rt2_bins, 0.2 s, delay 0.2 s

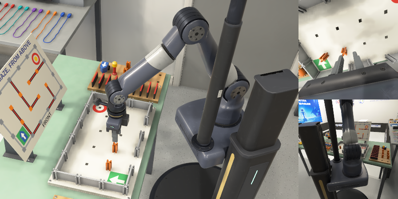R 67 465 82, -1 -1 -100, 85 -53 0, 31. Base. Camera -841 743 1168, 67 -30 -68, -35 -94 7

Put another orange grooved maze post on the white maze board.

0 158 106 128 129 127 128 182 128 128 128
